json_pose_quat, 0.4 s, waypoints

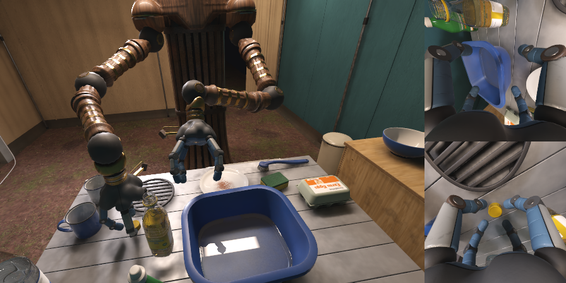R 839 -311 35, 0 0 -100, 96 26 0, 57, tips 0 -38 179, 38 0 179, 0 38 179, -38 0 179. L 822 -81 171, 67 -6 -74, -59 -66 -47, 135, tips 0 77 179, 77 0 179, 0 -77 179, -77 0 179. Camera 1319 -87 583, -86 9 -50, 14 99 -5
{"right": {"position": [0.839, -0.311, 0.035], "rotation": [0.000, -0.607, -0.795, -0.001], "gripper": 0.057, "thumb": [0.000, -0.038, 0.179], "index": [0.038, 0.000, 0.179], "middle": [0.000, 0.038, 0.179], "ring": [-0.038, 0.000, 0.179]}, "left": {"position": [0.822, -0.081, 0.171], "rotation": [0.123, -0.846, 0.395, -0.336], "gripper": 0.135, "thumb": [0.000, 0.077, 0.179], "index": [0.077, 0.000, 0.179], "middle": [0.000, -0.077, 0.179], "ring": [-0.077, 0.000, 0.179]}}

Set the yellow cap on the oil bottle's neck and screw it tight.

{"right": {"position": [0.839, -0.311, 0.019], "rotation": [-0.003, -0.611, -0.792, -0.003], "gripper": 0.048, "thumb": [0.000, -0.034, 0.177], "index": [0.033, 0.000, 0.177], "middle": [0.000, 0.033, 0.177], "ring": [-0.033, 0.000, 0.177]}, "left": {"rotation": [0.122, -0.846, 0.395, -0.338], "index": [0.078, 0.000, 0.179], "middle": [0.000, -0.077, 0.178], "ring": [-0.077, 0.000, 0.178]}}
